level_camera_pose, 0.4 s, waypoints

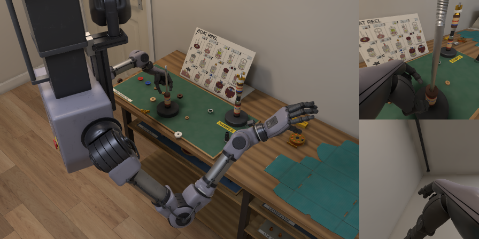R 408 874 1000, 98 18 8, 19 -98 0, 96, tips 15 -12 123, 26 105 124, 5 106 125, -16 106 122, -40 102 103. L -95 1235 1658, 19 87 -45, -84 -9 -54, 25, tips 15 -19 125, 23 -74 126, 5 -44 74, -11 -40 66, -27 -38 60. Base. Camera 1369, -1 66 75, 100 1 0
R602718500598518508519402500096t500500500i500500500m500500500r500500500l500500500 L476809665519587455416491446025t500500500i500500500m500500500r500500500l500500500 B500500500

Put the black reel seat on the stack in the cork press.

L479802673506591459418481446024t500499500i500501500
